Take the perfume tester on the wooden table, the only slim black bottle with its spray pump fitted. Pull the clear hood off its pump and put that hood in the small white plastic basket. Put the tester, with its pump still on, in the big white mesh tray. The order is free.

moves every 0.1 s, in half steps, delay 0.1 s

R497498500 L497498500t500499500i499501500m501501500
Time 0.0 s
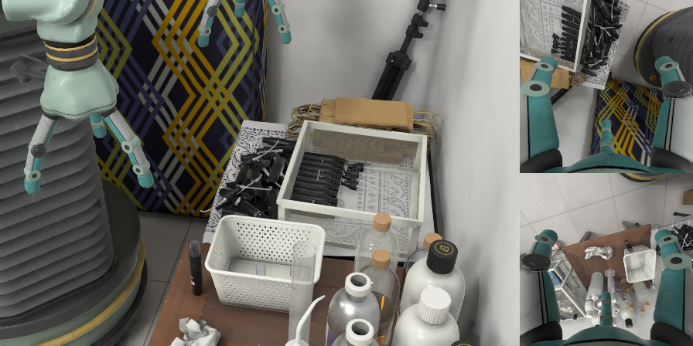C537 R445621420500600500581500559142t500418647i571541647m429541647e376557406 L493614513500600500419500441142t500582647i571459647m429459647e496574580

L494502492500502500500t500491500i492505500m508505500
L489510476500506500500t500488500i490506500m510506500
L481520453500510500500t500489500i490506500m510506500
L473532432500516500500t500492500i491505500m509505500
L467538418500518500500t500494500i490505500m510505500
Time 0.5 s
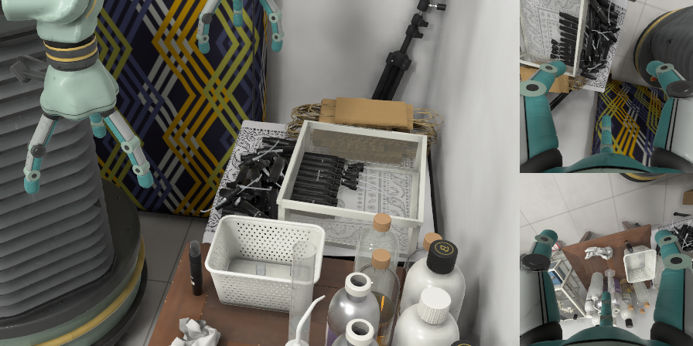C537 R445621420500600500581500559142t500418647i571541647m429541647e376557406 L491617507499600500417500445123t500570647i560465647m440465647e497577576

L464542412499520499500t500495500i490505500m510505500e517536404
L464542410499520499500t500495500i490505500m510505500e515530407
L464542410499520499500t500493500i490506500m510506500e510520406
L465542411500520500500t500492500i490506500m510506500
L465542411499520499500t500492500i490506500m510506500
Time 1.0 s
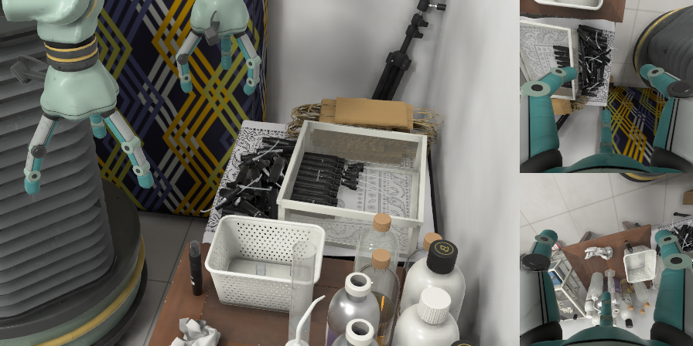C537 R445621420500600500581500559142t500418647i571541647m429541647e376557406 L483627487500600500409500458095t500560647i546473647m454473647e501584555

L465544411499522499500t500492500i490506500m510506500
L468544411499522499500t500492500i490506500m510506500e492520408
L471544411500522500500t500491500i490506500m510506500
L475546412499522499500t500490500i489506500m511506500
L479548413499526499500t500488500i495503500m505503500
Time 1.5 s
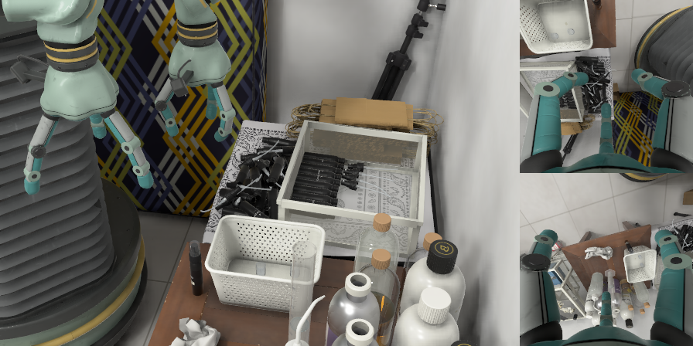C537 R445621420500600500581500559142t500418647i571541647m429541647e376557406 L477638467500600501403500474065t500548647i532481647m468481647e500589534

L485550416499528499500t500488500i495503500m505503500
L489550417499532501500t500487500
L492552417499532501500t500496499i493504498m507504498
L495552417499532499500t500489496i483510493m517510493
L497554418499532499500t500496499i496503499m504503499
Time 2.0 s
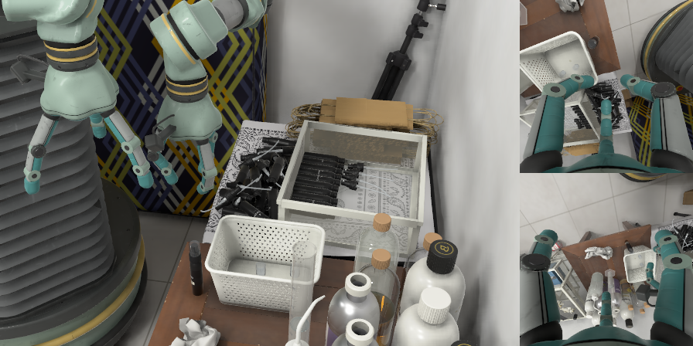C537 R445621420500600500581500559142t500418647i571541647m429541647e376557406 L474650447499600501400499497042t500533647i524486646m476486646e495594516

L497546429499528499500t500489497i491505496m509505496e468506435
L496536445499522499500t500501502i509495504m491495504
L497520465499514499500i508495503m492495503
Lt500505502
L498500496
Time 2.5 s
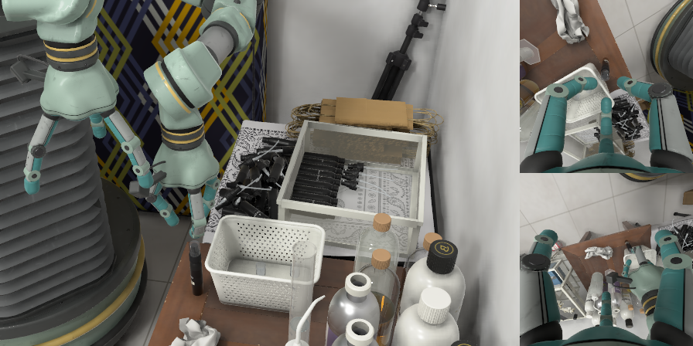C537 R445621420500600500581500559142t500418647i571541647m429541647e376556406 L474659434500600501401500515037t500527646i522487646m478487646e488596503

hold
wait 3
L496494502
hold
hold
hold
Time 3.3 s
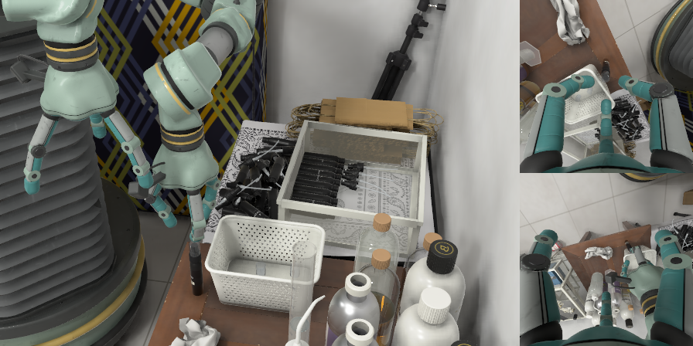C537 R445621420500600500581500559142t500418647i571541647m429541647e376556406 L474659434500600500401500515041t500529646i525486647m475486647e488596503

L499512501t500495500i495503500m505503500
L500528503
L502544504
L502546504i497502499m503502499
L502546504t500494498i492505496m508505496
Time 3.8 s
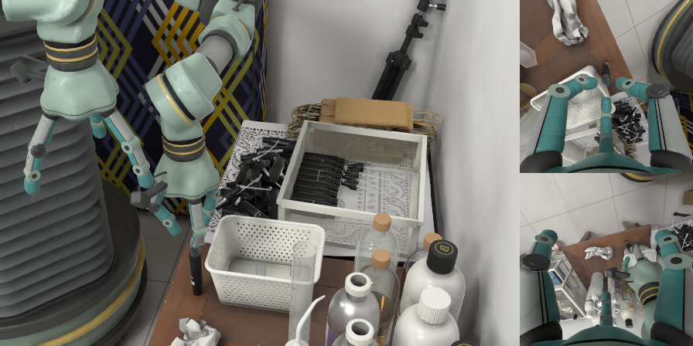C537 R445621420500600500581500559142t500418647i571541647m429541647e376556406 L474665434500600500401500515031t500524646i520488647m480488647e487598503

L499540504t500496500i495503500m504503500
L500526503t500496501i497502501
Lt500498501i499500502m501500502
Lt500496501i497502501m503502501
Lt500495500i496503500m504502500
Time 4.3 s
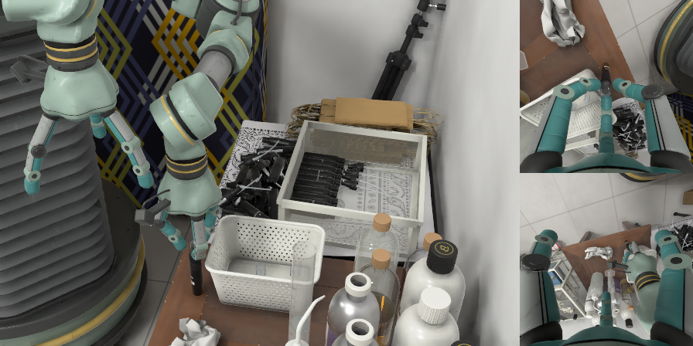C537 R445621420500600500581500559142t500418647i571541647m429541647e376556406 L474672435500600500401500515021t500519647i515491647m484491647e486602503

Lt500495500i495503500m505503500
Lt500494500i495503500m505503500
Lt500497498i495503497m505502497
Lt500492496i489506493m511506493
Lt500488493i483510489m517509489
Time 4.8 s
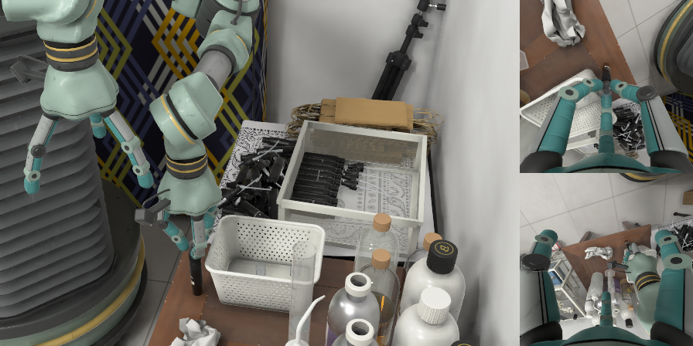C537 R445621420500600500581500559142t500418647i571541647m429541647e376556406 L474671435500600500401500515014t500515647i513493648m487493647e486602503

Lt500487493i483509489m517509489
Lm516509490
hold
R497498500501502499500t500507500i494497500m506497500 L499488501
R498504496507508498500t500512500i490494500m510494500 L499470501
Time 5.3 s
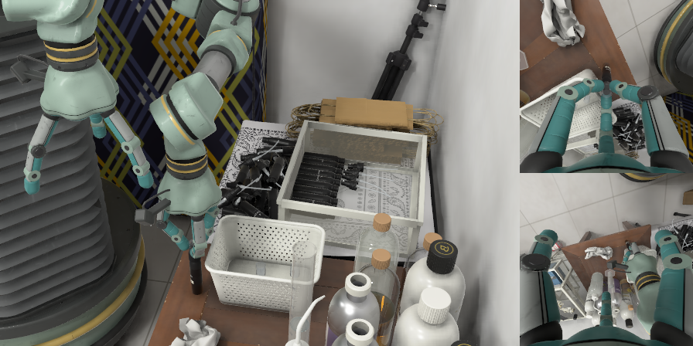C537 R445621420500600500581500559142t500418647i571541647m429541647e376556406 L474672435500600500401500515012t500514646i512494646m488493646e486602504

R498512493514516497500t500511500i490494500m510494500 L499444501
R498520487522524493500t500509499i491495499m509495499 L497412500e515458495
R499522483527528492500t500506500i491495500m509495500 L496388499
R499526480529530492500t500505500i490495500m510495500 L497374494i484507491m516510490
R499526483531532493500t500505500i490494500m510494500 L500382489497498503500
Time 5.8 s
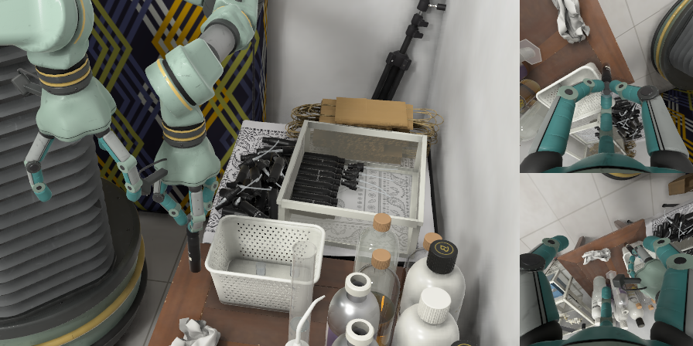C537 R446625418504599514589490545114t500434647i556532647m444532647e373563404 L474655435500600500401500515011t500514646i512495646m488493646e489595504

R499526483531532493500t500507500i490494500m510494500 L502410483489490509500
R502526483529532492500t500508500i490494500m510494500 L502442477481484518500
R502526483529532492500t500508500i490494500m510494500 L502468474474480522500
R505528486529532492500t500508500i490494500m510494500 L503480470471478522500i483506491
R506526484529532492500t500508500i490494500m510494500 L504490469470476524500e497552524
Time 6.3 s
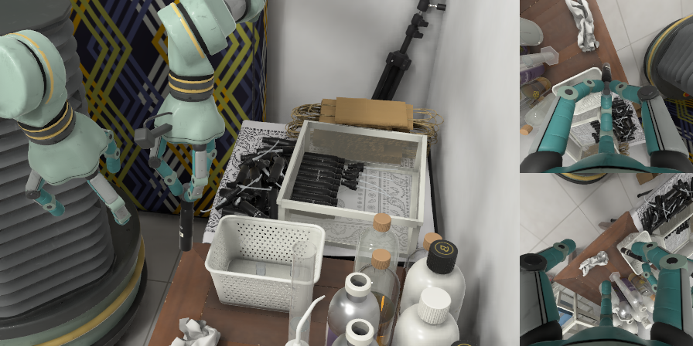C537 R447632415516593534596477517084t500444647i541524647m459524647e368574400 L475640429491599487401491506011t500514646i512494646m487493646e492588505

R509526484529532492500t500509500i490494500m510494500 L503494464470476524500
R511526483529532492500t500510500i495497500m505497500 L503498464470478524500
R512528484529532492500t500512500i496498500m504498500 L504498466471478522500
R516526485529532492500t500512500 L503498473477482519500
R519526485529532492500t500504499i491495498m509495498 L501498482482486513500
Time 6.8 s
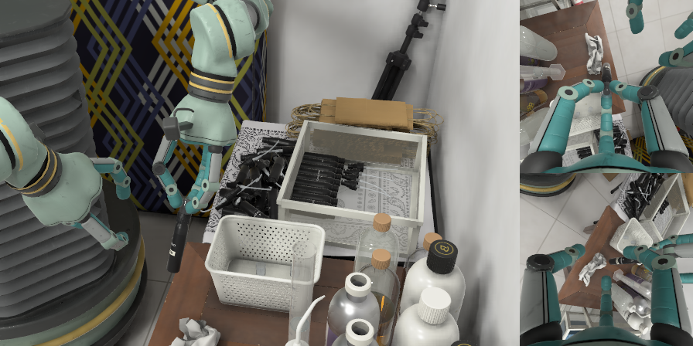C537 R450638411532581549595471487059t500459647i531518647m469518647e363586400 L475639421478590463404473492011t500514646i511494646m487493646e491599511

R523524486531532493500t500502500i499499500m501499500 L498498490
R523524486531532493500t500502500
R526524486529532492500
R526524486529532492500i502501500m498501500
R528524488529532492500
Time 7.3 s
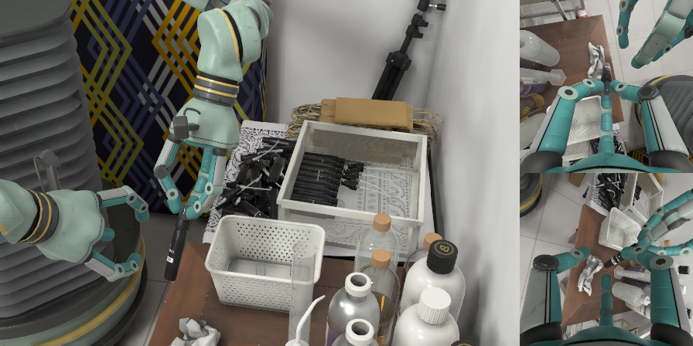C537 R456644408549566557586473457052t500465647i529517647m471517647e363597403 L476639419476587457406468490011t500514646i511494646m487493646e490603513

R529524489529532492500
R528524488528532493500
R526522489525530493500
R521518492521524495500
R514512494515516495500
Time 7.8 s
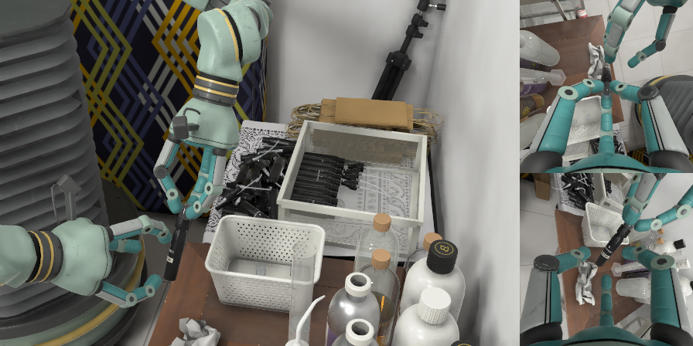C537 R464649404566551556572481433053t500465647i530517647m470517647e366605409 L476639419476587457406469490011t500514646i511494646m487493646e490603513

R504504498508508497500
R500498500
R497496503500502500500
hold
hold
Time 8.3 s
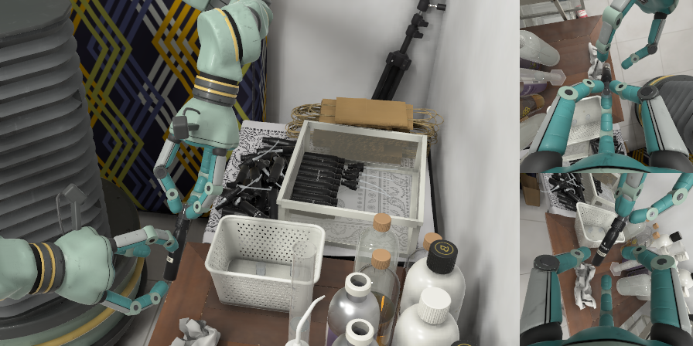C537 R466651404569547555568484428053t500465647i530517647m470517647e368607411 L476639419476587457406469490011t500514646i511494646m487493646e490603513

R496496502 Li484506491m518510489
hold
hold
hold
R494494503
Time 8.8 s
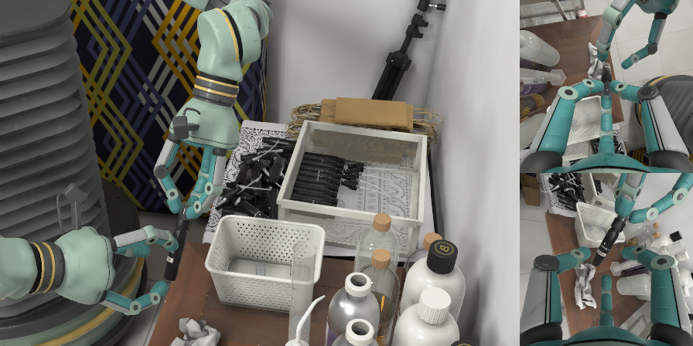C537 R466651404569547555568484428053t500465647i530517647m470517647e368607411 L476639419476587457406468490011t500514646i511493646m487493646e490603513

R493492505
hold
hold
hold
R505502510t500502500i499499500m501499500 Lt499489495
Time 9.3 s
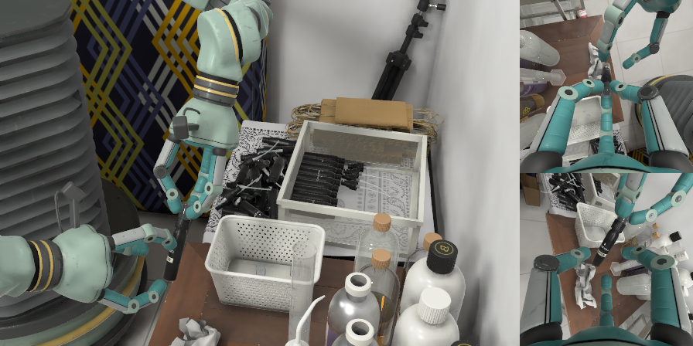C537 R465650404569547555568484428053t500465647i530517647m470517647e366608410 L476639419476587457406469490011t500514646i511493646m487493646e490603513

R512508514t500503499i496498499m504498499
R519514520t500503500i497499500m503499500
R521516522t500505500i496498500m504498500
R521514522i497498500m503498500
R516512518t500504500i496498500m504498500
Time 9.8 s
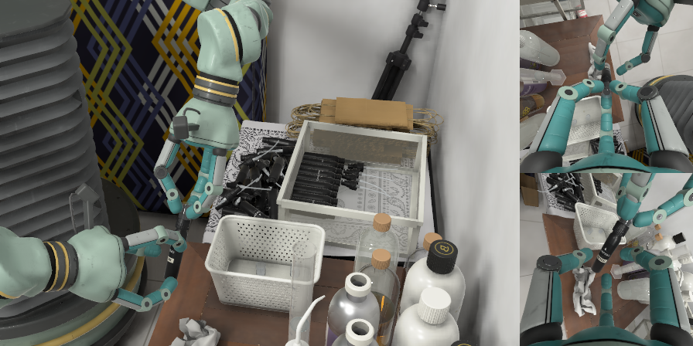C537 R469653407569547555568484428045t500470646i526515646m474515646e371608413 L476639419476587457406469490012t500514646i511494646m487493646e490603513

R510506512t500505500i496498500m504498500
Ri496498500m504498500
Rt500505500i496498500m504498500
R494494503t500505500i496498500m504498500
Rt500505500i496498500m504498500
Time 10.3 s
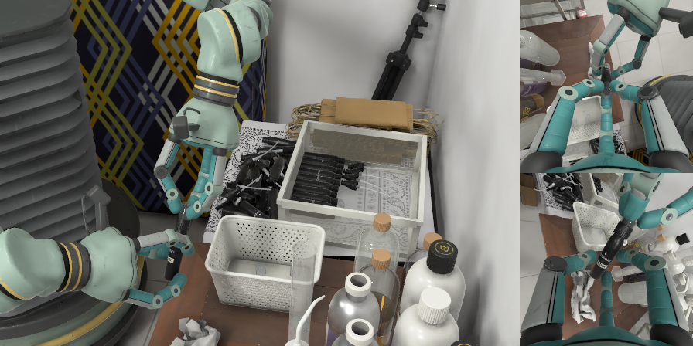C537 R471655408569547555568484428032t500476646i521512646m479512646e375607416 L476639419476587457406468490012t500514646i511494646m487493646e490603513

Rt500505500i496498500m504498500
Rt500499500i496497500m504497500
Ri501500500m504496500 Lt499489495i484505492
Rm504496500
Rm505496500
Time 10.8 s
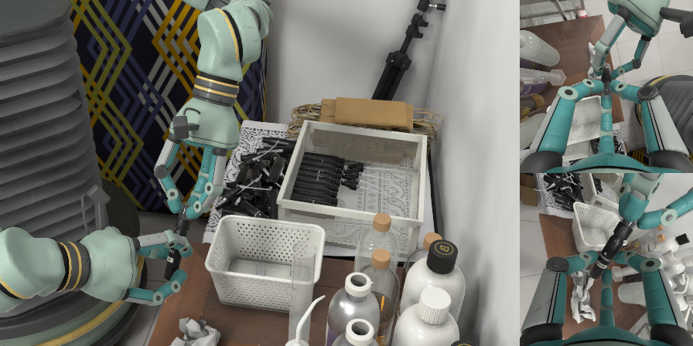C537 R471655408569547555568484428027t500477647i518511647m483510647e375607416 L476639419476587457406468490012t500514646i511493646m487493646e490603513

Ri501500500m505496499
Rm506496499
Rm506496499
hold
Rm506496499
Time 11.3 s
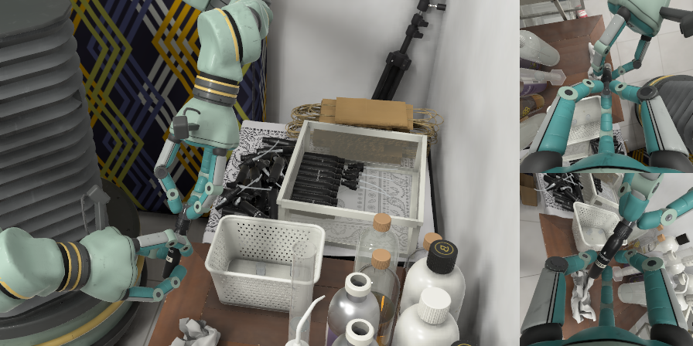C537 R471655408569547555568484428024t500476647i519511647m488508648e375607416 L476639419476587457406468490012t500513646i511493646m487493646e490603513

Rm506495499 L499496501
Rm506495499 L500490503
Rt500502499i499499500m503496498 L500484506
Rt500508497i493496497m508493494 L502480507
Rt500513495i487492494m512490491 L502478510
